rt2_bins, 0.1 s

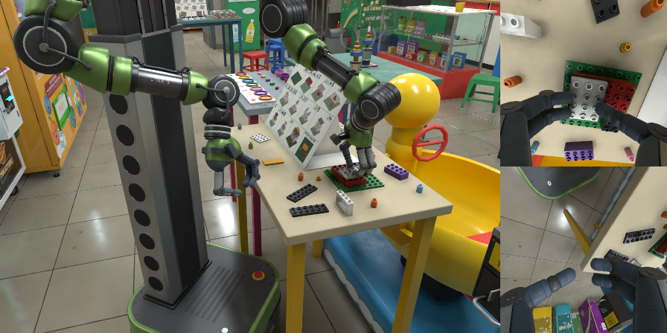R 260 -152 84, 40 15 -90, 28 92 27, 19, tips 0 -19 130, 12 17 131, -12 17 131. L 466 120 42, 0 0 -100, -68 74 0, 29, tips 0 24 129, 12 -22 130, -12 -23 131. Base. Camera 605 -820 542, -39 80 -46, 90 43 -3

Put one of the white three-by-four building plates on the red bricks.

0 128 128 128 128 128 128 217 128 128 128 128 128 128 128 128 128 128 128 126 128 128 128 227 128 128 128 128 128 128 128 128 128 128 128 128
